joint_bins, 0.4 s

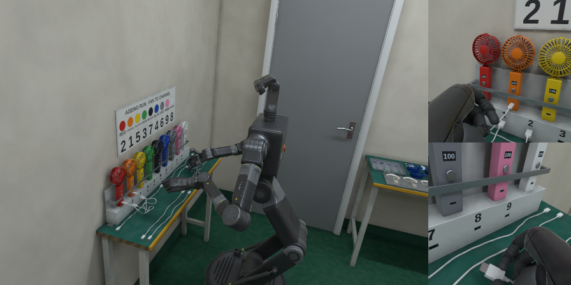R joints 28 32 -53 98 -8 -79 119, 519 -214 35, 45 19 -87, 53 -85 9, 4, tips 18 33 106, 18 60 108, 7 45 63, -10 42 56, -22 42 51. L joints -3 48 -28 130 -24 -59 114, 440 248 162, 67 -33 -66, -67 -66 -34, 12, tips 17 -28 106, 17 -66 108, 6 -44 74, -10 -40 66, -21 -39 60. Torso joints 352. Base. Camera -194 1559 1023, 27 -88 -38, -95 -32 7

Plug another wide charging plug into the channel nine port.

124 124 147 113 119 110 160 0 128 128 128 128 128 128 128 128 128 128 128 128 128 128 128 128 128 128 128 129 128 128 33 128 128 128 128 128 128 128 128 128 128 128 128 128 128 128 127 128 128 128
